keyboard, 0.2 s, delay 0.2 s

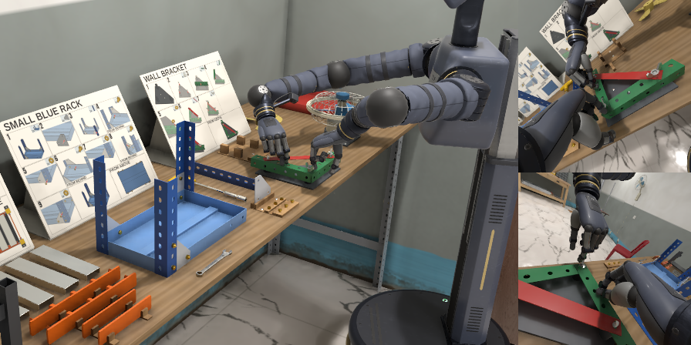R 113 782 1929, 24 94 -23, 16 -27 -95, 0, tips 12 52 122, 24 48 122, 6 45 67, -10 42 60, -22 40 55. L 229 773 1869, -3 100 2, 88 4 -48, 22, tips 15 -22 124, 16 -74 126, 7 -44 74, -10 -40 66, -21 -39 59. Base. Camera 1638, 2 39 92, 100 -5 0

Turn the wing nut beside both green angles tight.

L> a10 w18 e3 x2
